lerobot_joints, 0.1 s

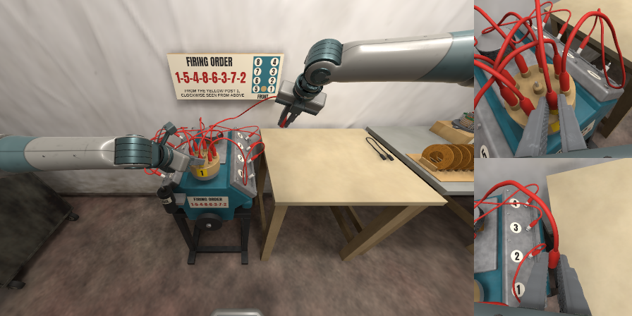R joints 122 39 -109 110 83 -69 92, 685 -174 284, 54 5 -84, -26 -94 -23, 14. L joints 95 54 -100 135 45 -57 65, 607 146 162, 64 -37 -67, -51 -86 -1, 14. Torso joints 658. Base. Head 0 40. Camera 141 1 572, 76 0 -65, 0 -100 0
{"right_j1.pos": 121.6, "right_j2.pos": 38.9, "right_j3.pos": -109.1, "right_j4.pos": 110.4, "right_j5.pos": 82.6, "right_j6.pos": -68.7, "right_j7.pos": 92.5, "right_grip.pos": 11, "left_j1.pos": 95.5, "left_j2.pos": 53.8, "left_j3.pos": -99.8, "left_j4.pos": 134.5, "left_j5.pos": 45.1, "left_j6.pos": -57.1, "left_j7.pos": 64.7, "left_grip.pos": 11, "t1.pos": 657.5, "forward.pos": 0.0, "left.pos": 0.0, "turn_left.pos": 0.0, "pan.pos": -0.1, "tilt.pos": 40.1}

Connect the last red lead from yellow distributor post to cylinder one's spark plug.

{"right_j1.pos": 121.5, "right_j2.pos": 38.9, "right_j3.pos": -109.1, "right_j4.pos": 110.5, "right_j5.pos": 82.5, "right_j6.pos": -68.6, "right_j7.pos": 92.6, "right_grip.pos": 0, "left_j1.pos": 95.7, "left_j2.pos": 53.6, "left_j3.pos": -99.7, "left_j4.pos": 134.5, "left_j5.pos": 45.4, "left_j6.pos": -57.3, "left_j7.pos": 64.8, "left_grip.pos": 20, "t1.pos": 657.7, "forward.pos": 0.0, "left.pos": 0.1, "turn_left.pos": 0.0, "pan.pos": 0.0, "tilt.pos": 40.0}
